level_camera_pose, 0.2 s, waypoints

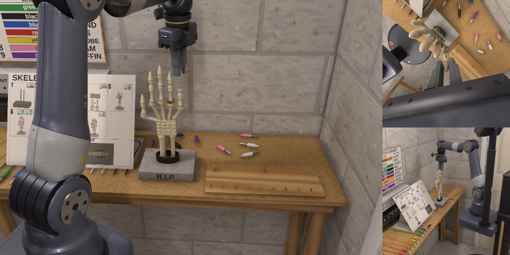R -36 339 901, 0 100 1, 56 -1 83, 14. Base. Camera 674, 0 50 87, 100 1 0
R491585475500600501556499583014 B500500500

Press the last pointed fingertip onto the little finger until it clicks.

R491589475499600500556500583000
